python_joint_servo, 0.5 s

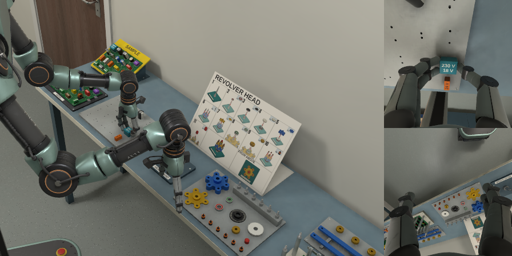R joints 21 21 93 22 -114 -89, 509 -359 243, 0 0 -100, 0 100 0, 126, tips 0 -75 146, 12 74 147, -12 74 147. L joints 16 -7 64 -8 -80 119, 488 189 24, -1 3 -100, 43 -90 -4, 30, tips 0 25 146, 12 -22 147, -12 -23 147. Torso joints 926. Base. Camera 229 -1244 1245, 27 72 -64, 95 -30 6
right.servo_j([0.372, 0.368, 1.621, 0.377, -1.989, -1.551])
right.gripper.move(0.126)
right.move_thumb(0.000, -0.075, 0.146)
right.move_index(0.012, 0.074, 0.147)
right.move_middle(-0.012, 0.074, 0.147)
left.servo_j([0.274, -0.116, 1.111, -0.147, -1.402, 2.073])
left.gripper.move(0.030)
left.move_thumb(0.000, 0.025, 0.146)
left.move_index(0.012, -0.022, 0.147)
left.move_middle(-0.012, -0.023, 0.147)
torso.move(0.926)
base.move(0.000, 0.000, 0.000)

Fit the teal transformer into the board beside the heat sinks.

right.servo_j([0.371, 0.368, 1.623, 0.377, -1.990, -1.550])
left.servo_j([0.227, -0.099, 1.292, -0.130, -1.533, 2.043])
left.gripper.move(0.014)
left.move_thumb(0.000, 0.015, 0.142)
left.move_index(0.012, -0.016, 0.145)
left.move_middle(-0.012, -0.017, 0.145)
base.move(0.000, 0.000, -0.001)
